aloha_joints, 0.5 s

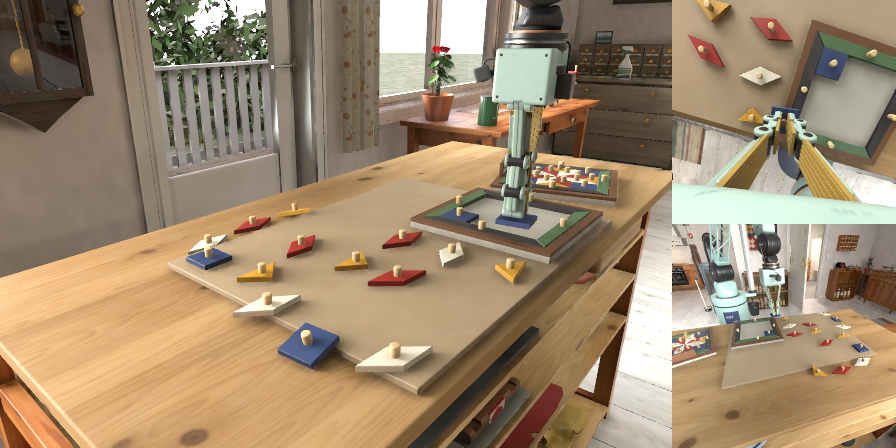R joints -35 25 131 3 23 23, 475 321 931, 0 3 -100, 15 -99 -3, 11. Torso joints 84. Camera 152 1122 1198, 63 -70 -35, -75 -67 -2
[-0.612, 0.436, 2.294, 0.060, 0.399, 0.408, 0.06, 0.084]

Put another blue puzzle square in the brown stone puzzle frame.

[-0.524, 0.435, 2.355, -0.011, 0.352, 0.536, 0.00, 0.084]
